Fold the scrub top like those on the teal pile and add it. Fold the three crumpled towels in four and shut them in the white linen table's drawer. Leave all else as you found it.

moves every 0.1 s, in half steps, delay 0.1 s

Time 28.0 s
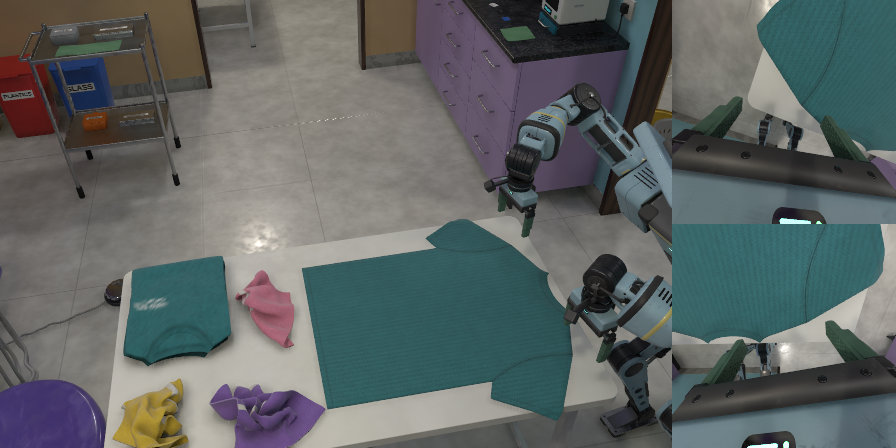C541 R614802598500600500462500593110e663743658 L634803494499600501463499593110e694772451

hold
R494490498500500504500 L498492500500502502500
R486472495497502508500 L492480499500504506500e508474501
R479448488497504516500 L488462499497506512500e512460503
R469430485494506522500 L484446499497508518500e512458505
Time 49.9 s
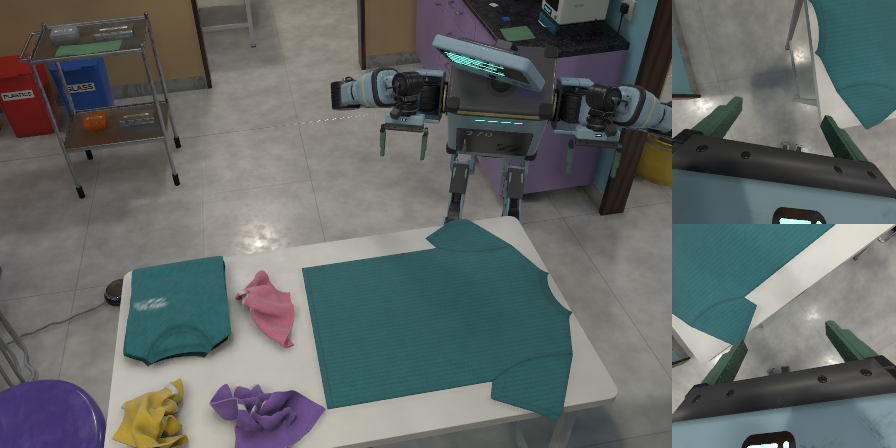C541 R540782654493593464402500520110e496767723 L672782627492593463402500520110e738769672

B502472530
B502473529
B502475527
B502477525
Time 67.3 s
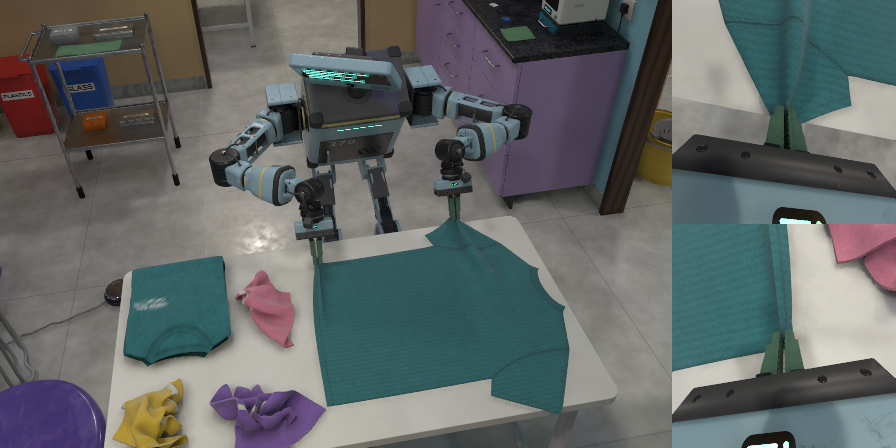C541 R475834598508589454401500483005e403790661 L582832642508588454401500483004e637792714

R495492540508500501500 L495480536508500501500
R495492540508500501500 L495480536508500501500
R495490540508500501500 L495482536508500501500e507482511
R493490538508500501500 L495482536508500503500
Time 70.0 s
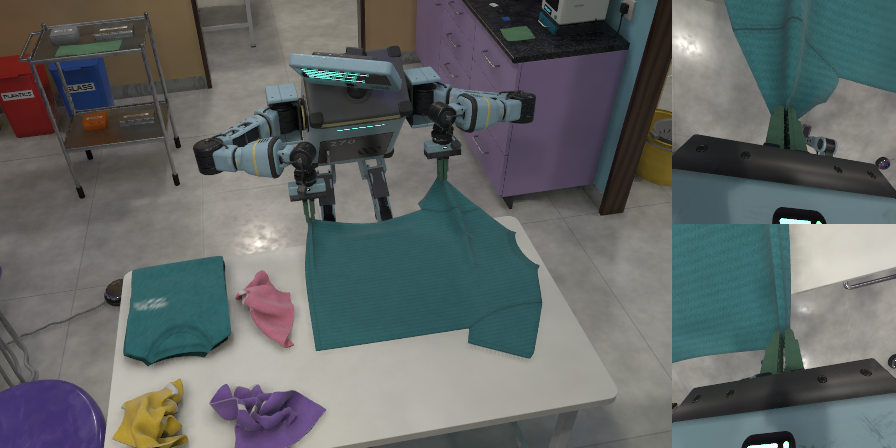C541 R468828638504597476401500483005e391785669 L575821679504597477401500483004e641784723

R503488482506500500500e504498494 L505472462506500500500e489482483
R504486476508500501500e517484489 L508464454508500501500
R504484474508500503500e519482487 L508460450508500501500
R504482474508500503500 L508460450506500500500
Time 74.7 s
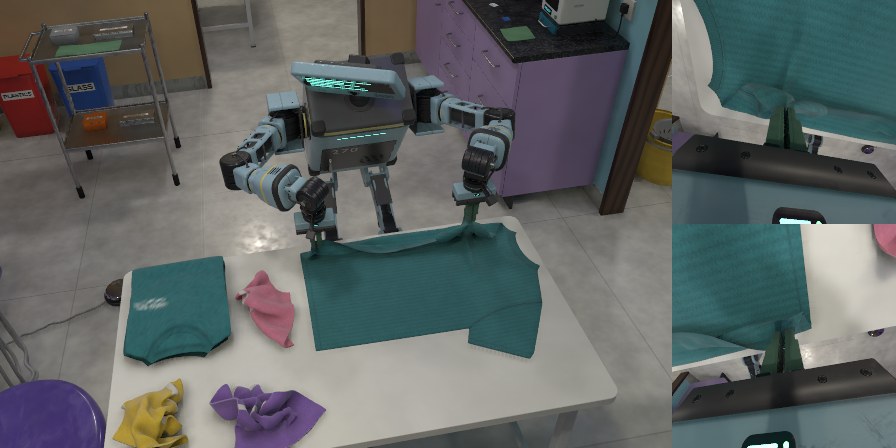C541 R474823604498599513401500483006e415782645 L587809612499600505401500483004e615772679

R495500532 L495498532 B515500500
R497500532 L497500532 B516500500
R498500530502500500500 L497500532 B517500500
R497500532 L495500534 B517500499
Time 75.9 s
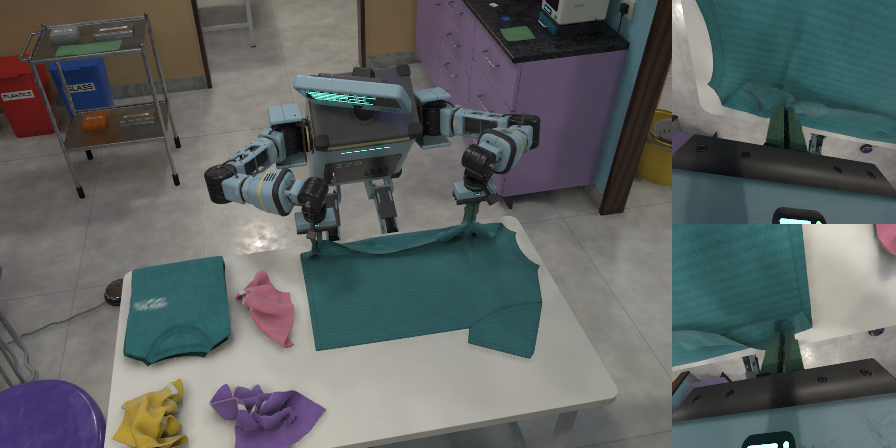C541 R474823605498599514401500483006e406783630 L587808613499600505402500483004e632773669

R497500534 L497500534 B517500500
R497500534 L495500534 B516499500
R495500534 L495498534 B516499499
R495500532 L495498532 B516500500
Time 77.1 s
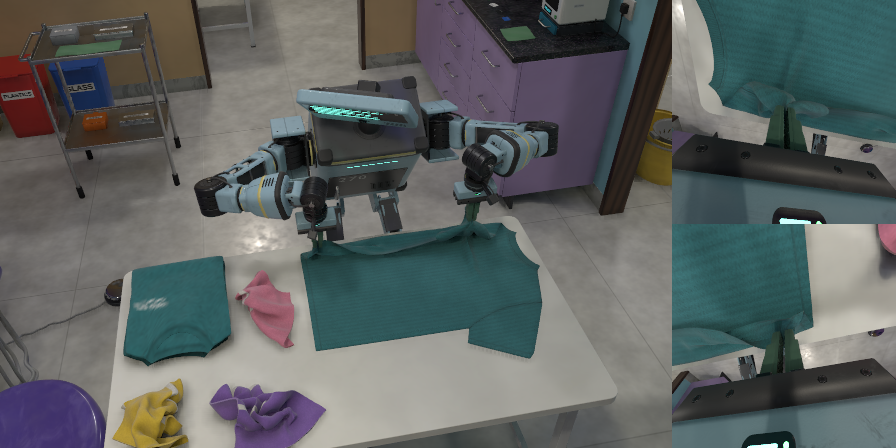C541 R474823605497599513402500483006e401783615 L587809613499600505401500483004e643773660

R498500520 L498500520 B510499500
R497500518 L496498520 B510500499
R497500518 L499498518 B509500500
R499500516 L499500514 B508500500
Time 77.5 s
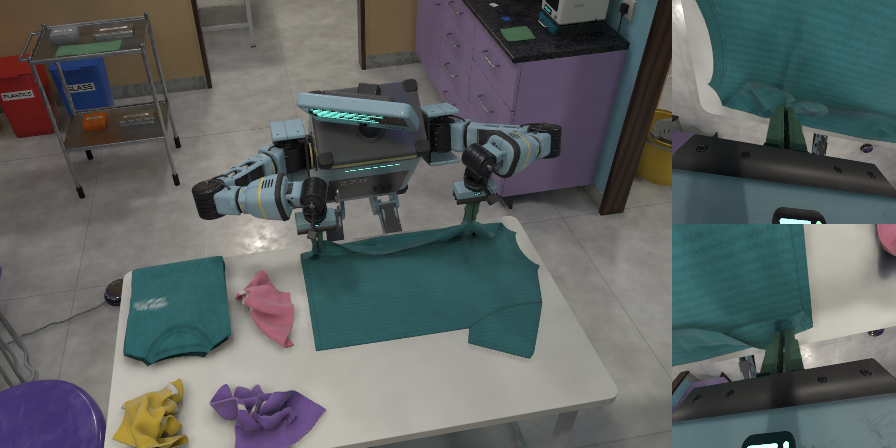C541 R474823605497599513402500483006e401782612 L587808613499600505401500483004e644773657

R499500514 L499500514 B506500500
R499500510 L499500512 B505500500
R499500510 L499500510 B505500500
R499500508 L499500508 B504500500
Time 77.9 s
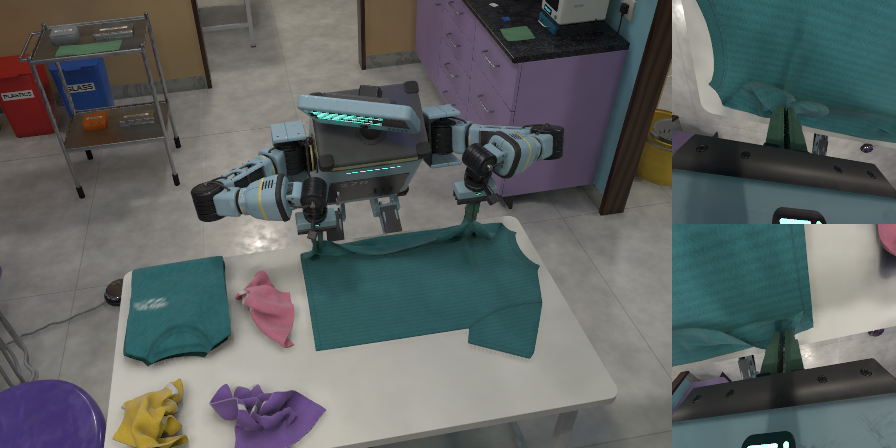C541 R474823605497599513402500483006e400782609 L587808613499600505401500483004e646773656

R500500504 L500500504 B503500500
R500498504 L500500504
hold
hold
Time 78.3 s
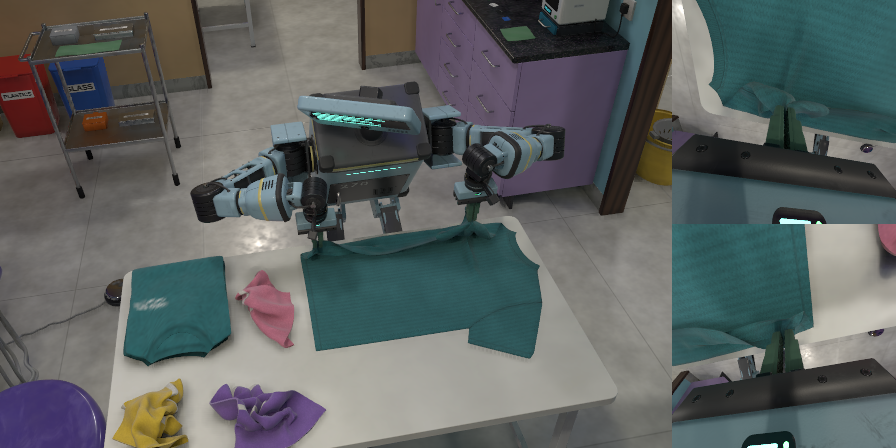C541 R474823605497599513402500482006e400782608 L587808613499600505401500483004e646773655

hold
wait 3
R500502496504500500500 L501506492504500500500
R501506492506500500500 L503514482508500501500
R501512488510500501500 L506524470512500501500
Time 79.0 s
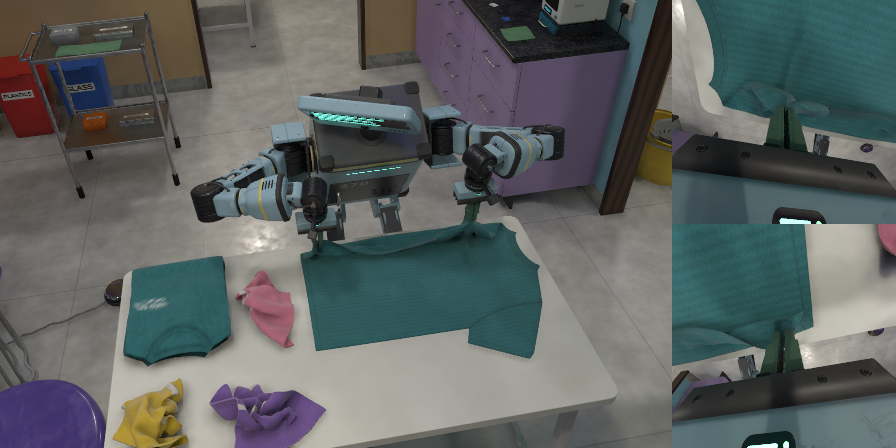C541 R474823604497599514402500483006e400782608 L587809612499600506401500483004e646774654

R501514484514500501500 L507530464516500503500
R501514482516500503500 L507532460516500503500
R499516482514500503500 L507534460516500501500
R499516484514500501500 L507534462518500501500
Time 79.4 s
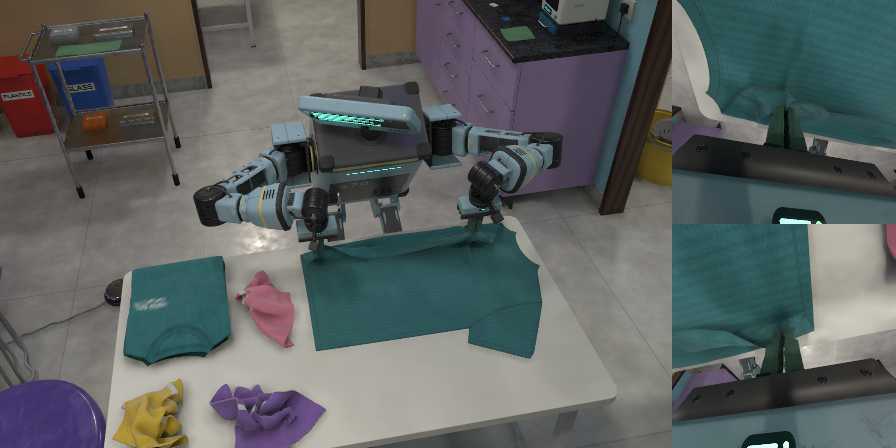C541 R474825602496597522402500483006e402785606 L588814606497599516401499483004e643777649

R501516484514500501500 L507536464518500501500e474502470
R501516486516500503500 L507538468520500502500e474498474
R501518486516500503500 L506538470520500504500e474504470
R501520488516500501500 L506542470520500504500e472506470
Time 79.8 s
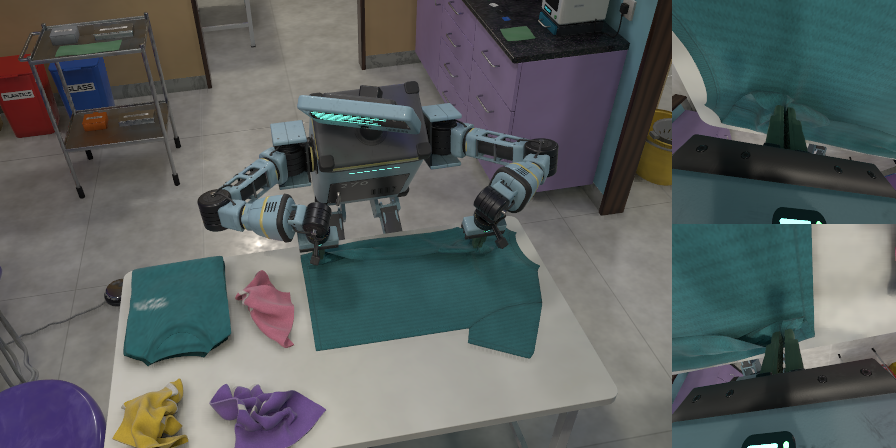C541 R475829598494594534402500483006e405787604 L590822597495595531401500483004e638778642

R503518488514502501500 L508538473520500502500e469504467
R501514490512500503500e515502491 L506530476516500501500e474506472
R501510492510500503500e511498493 L505524484510500501500
R500502494e506494496 L503512492504500500500
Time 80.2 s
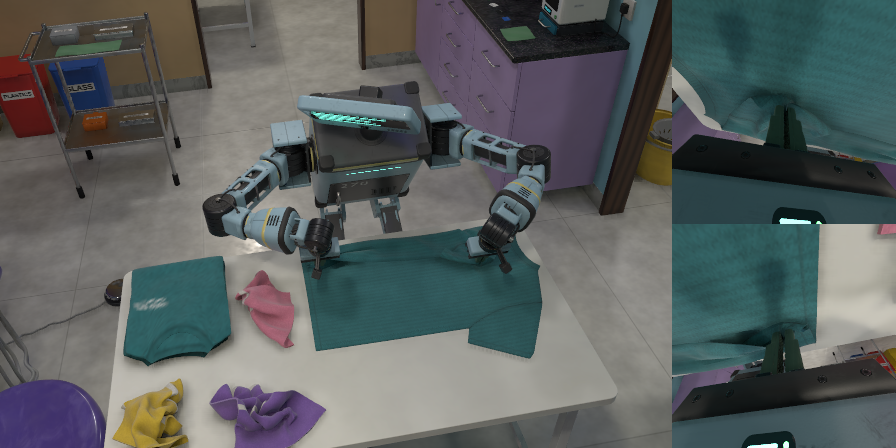C541 R475833595492589544401500483006e409790602 L592830592492589544401500483004e632780635

L500504498502500500500
R500500500
hold
hold
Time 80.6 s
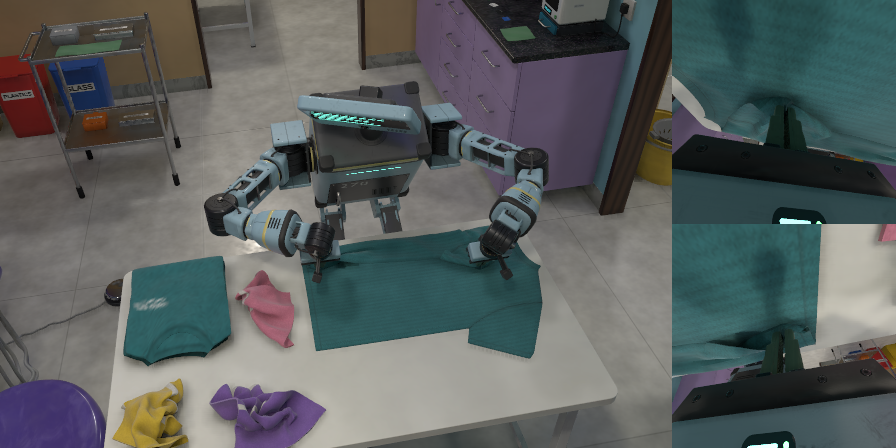C541 R475833595492588546401500483006e409789602 L592832590492588546401500483004e631781634

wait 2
R498500500500500500507 L504500500500500500514
R494500498500500500520 L506500498500500500521
R492500497 L508500499
R492500497500500500513 L508500499500500500513e502490504
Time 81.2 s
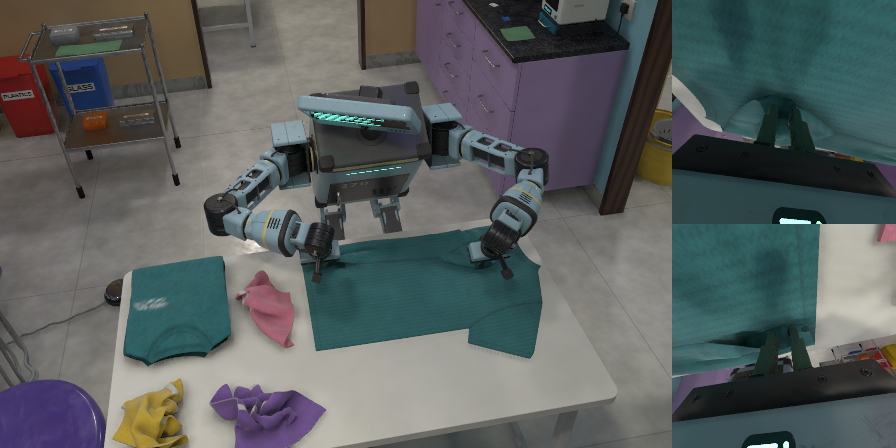C541 R475833595492588546401500483025e409789602 L593832590492588546401500483025e631781634

R494500498 L508500499e500488502
R494500498500500500512 L506500498500500500512
R492502497 L506502500
R492500497 L506500500
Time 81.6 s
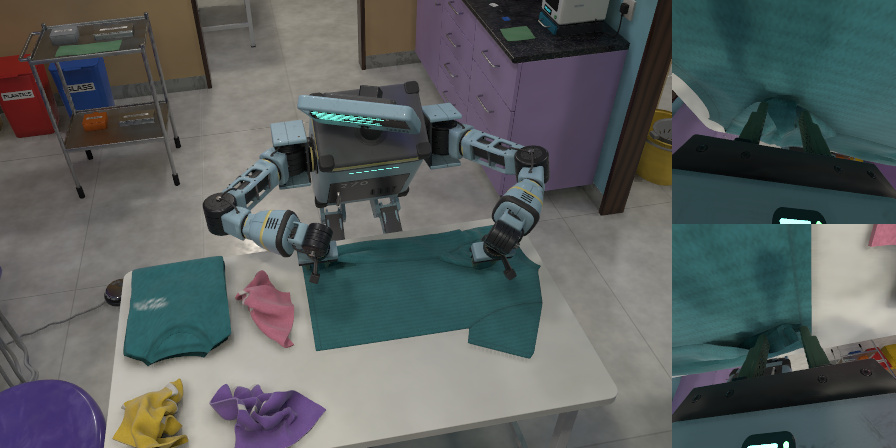C541 R473833594492588546401500483050e408789602 L595832590492588546402500483050e631780634

R496500498 L504500500
hold
hold
hold
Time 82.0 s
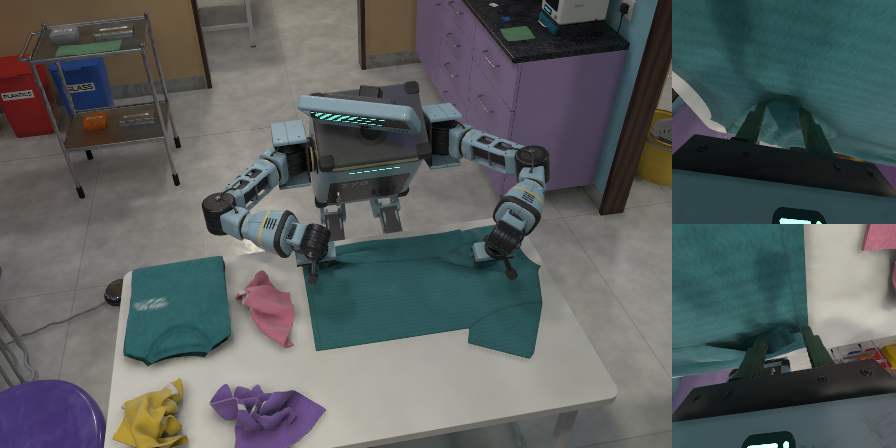C541 R472833593492588546401500483050e407789603 L595832590492588546402500483050e632780634

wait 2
R503490490494500500500 L501490488494500500500
R504480480486500497500 L504478474486500497500
R505468466478500496500 L507464460476500496500
R505458458472500496500 L508454452472500496500
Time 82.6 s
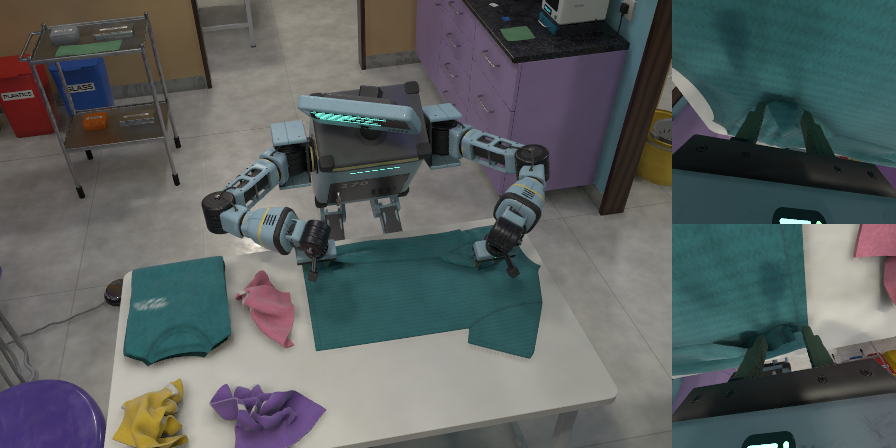C541 R473830591493591540401500483050e407788603 L596829587493591540402500483050e631778634

R506448454472500496500e500460504 L508442452472500496500
R504440452474500496500e504446504 L506434456476500496500e490464503
R504432452478500498500e510448503 L507426464480500496500e488460503
R504428450480500498500e514458499 L507420468484500497500e484460503
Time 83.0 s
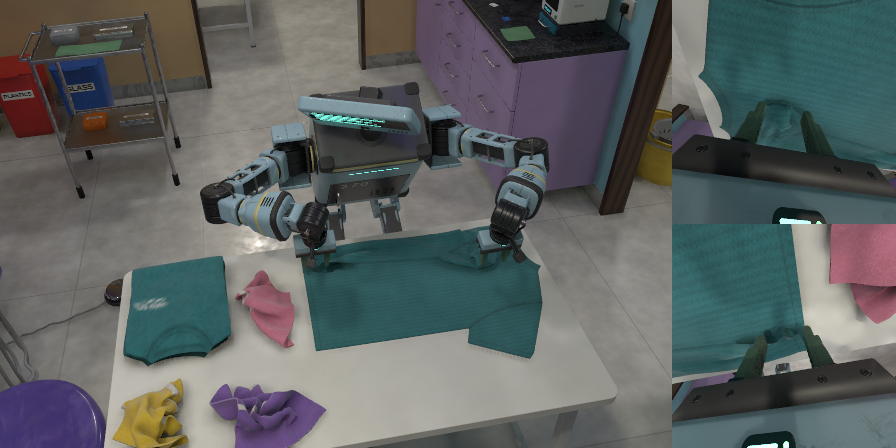C541 R474821582496597524401500483050e408780603 L598818578496597524402500483050e630772635

R504428450482500497500e516464499 L506422470486500499500e480464496
R504430454482500497500 L504424470486500499500e478462498
R503442462484500499500 L504436476488500497500e482472501
R502460472490500499500 L503454484490500497500e486478499
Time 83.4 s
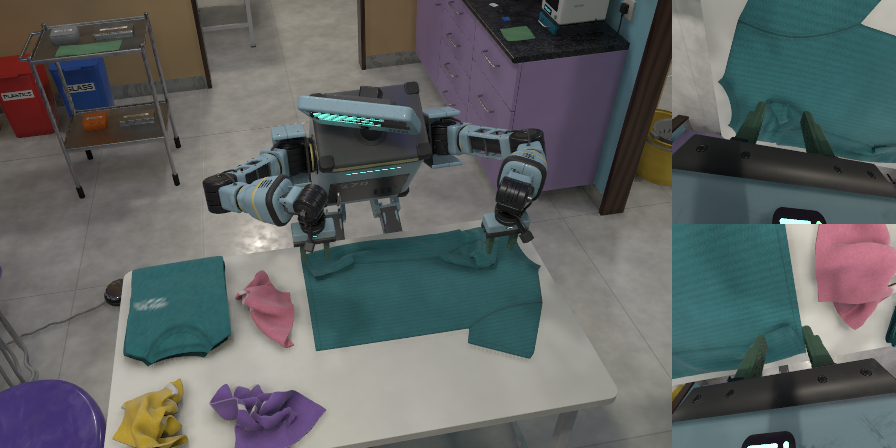C541 R475805572499599510401501483050e411771603 L599801571497599513402499483050e626764635

R501478484 L503478490e494490502
R500494496498500500500 L500492496
R500500500
hold
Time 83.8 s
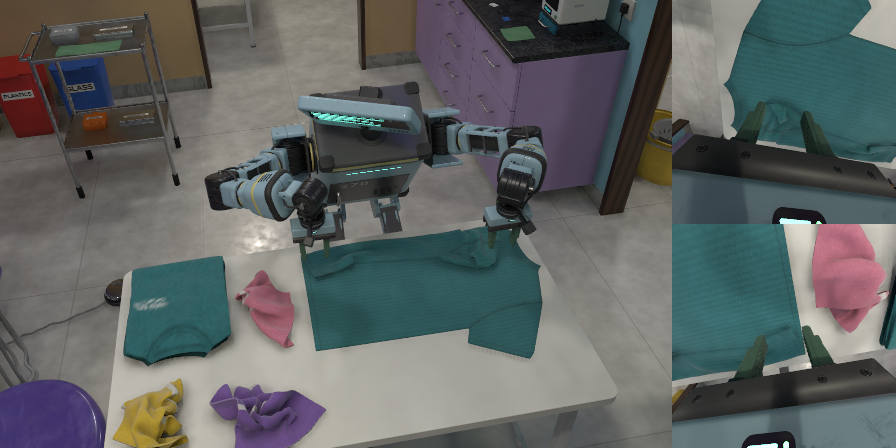C541 R476800568499600506401500483050e413768603 L600795569498600509402500483050e624761634

R500502498 L500502498498500500503
R501508486498500500500 L503510484494500500500
R502516472496500500503 L505520466488500499494
R504526454494500500500 L509532445482500497500
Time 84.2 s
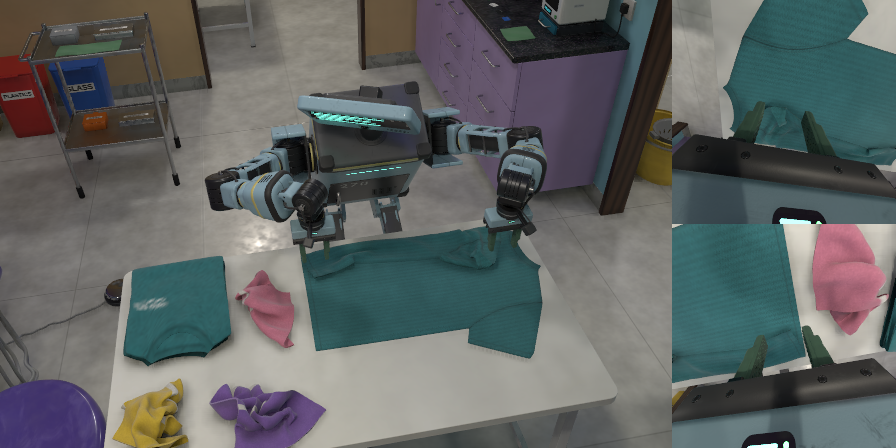C541 R476801566499600504401500483050e413769603 L600796567499600506402500482052e624761634

R505534440492500499496 L512540427474502496497
R505536434490500499500 L512544421472502496500
R505536434490500499500 L512544421472500496500e491520487
R503536434490500499500 L512544421470500496500e493522487
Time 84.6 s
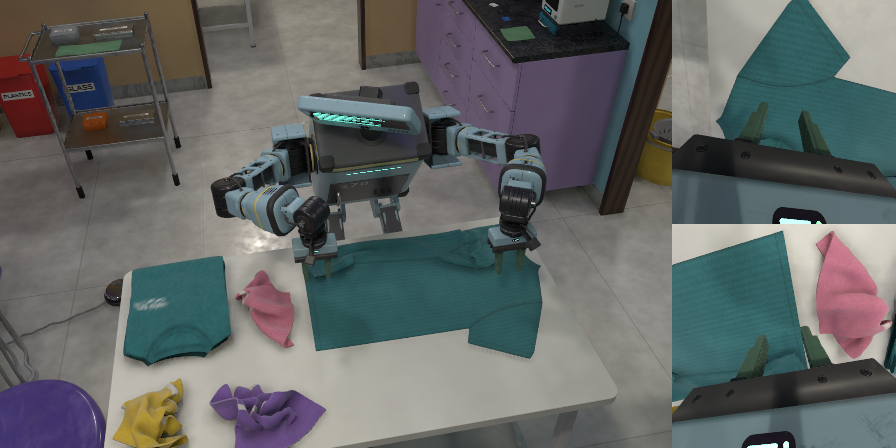C541 R477807555500600500401500483047e417772600 L602803554502600491401500483044e622766631

R505536434490500499496 L512542421470500496496e491524485
R505536434490500499500 L510544421470500496500e489528483
R505536434490500499500 L510542421470500496500e487530483
R505536434490500499500 L512542421470500496500e486534481
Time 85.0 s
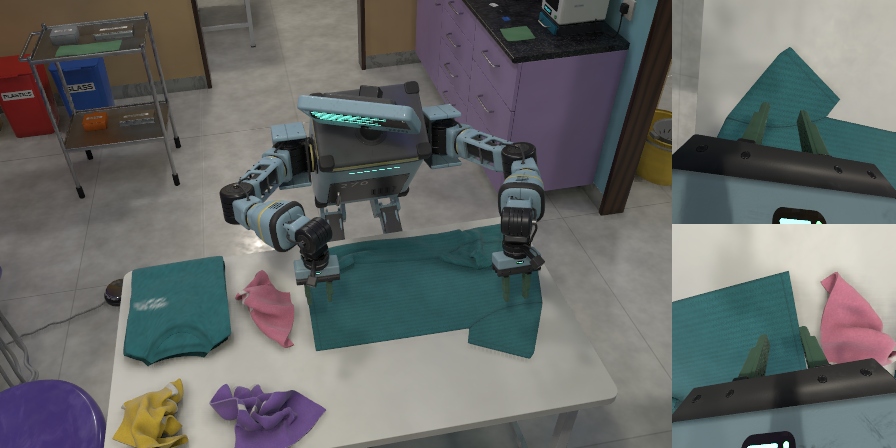C541 R479815539501600492401500483043e423775597 L606814535506595468402500483040e620771627

R505536438490500499500 L512542423472500496497e480536480
R504536448492500497500 L509542435478500498500e477530482
R503542462494500498503 L506544448484502499500e477532482
R504540472494500500500 L505542460490500497500
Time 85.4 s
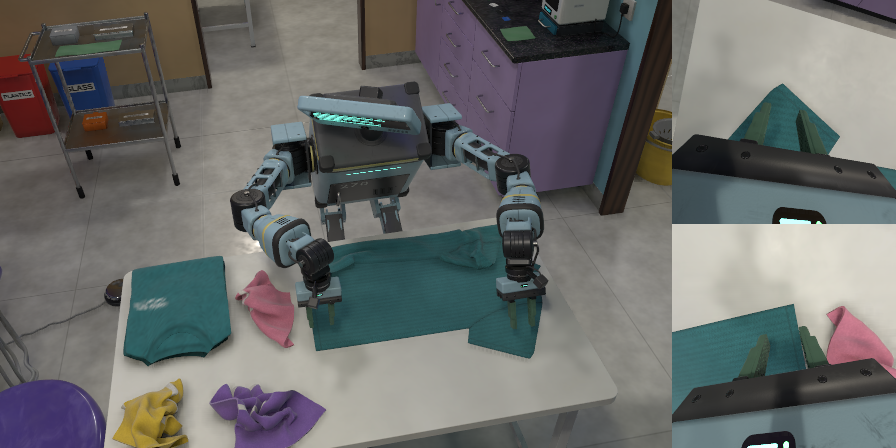C541 R480823527503599487401500483043e430779594 L609822520508588453402500483037e615778623

R504544480494500502496 L505546468494500498500
R503542482496500500500 L504542470496500500500
R501542484 L504542472496500500500
R501534486498500500500e506512498 L502536476
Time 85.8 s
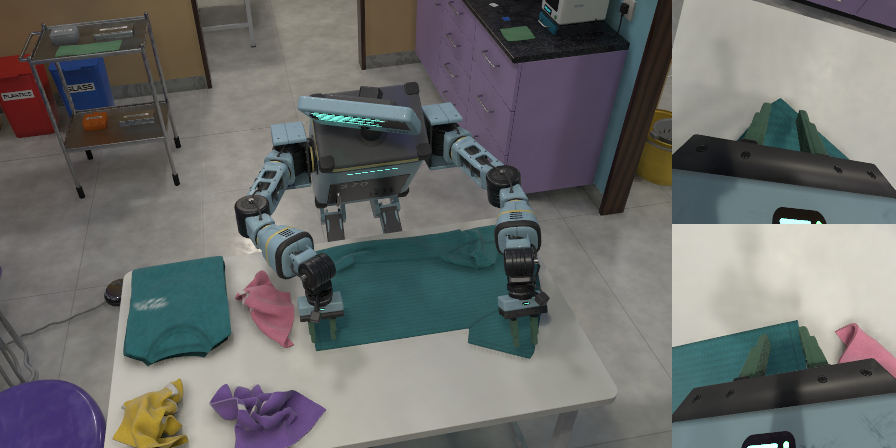C541 R481833523503599484401500483042e432784593 L610832513509586449401500483037e609785619

R501526490496500500500e502506498 L501526482498500500500
R500512494 L501512492
hold
R502500500 L502500500
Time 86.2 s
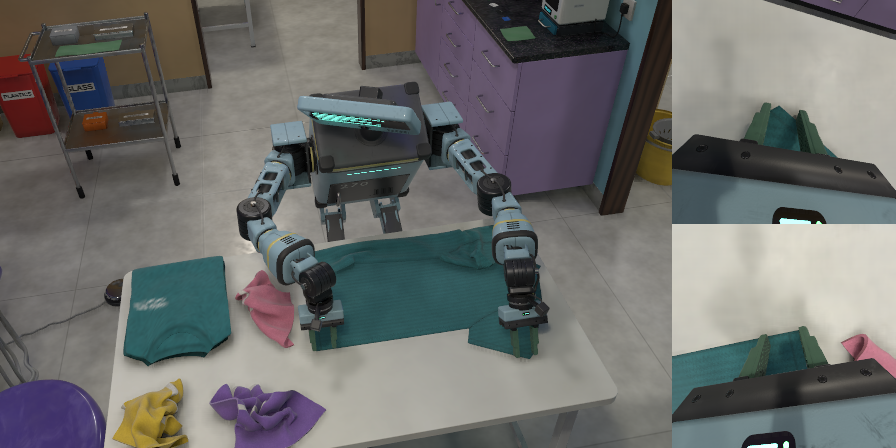C541 R481837521503598483401500483042e433786592 L610836510509585448401500483037e602790616

hold
R500500500
hold
R500502500 L500502500
R500504500 L500504500
hold
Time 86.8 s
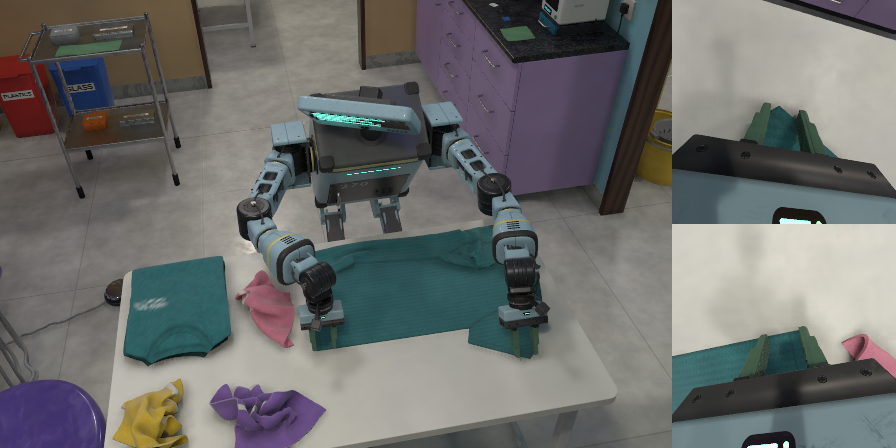C541 R481837521503598483401500483042e433786592 L610836510509585448401500483037e602790616

hold
hold
R500502500 L500506500
R500504500
L500506500
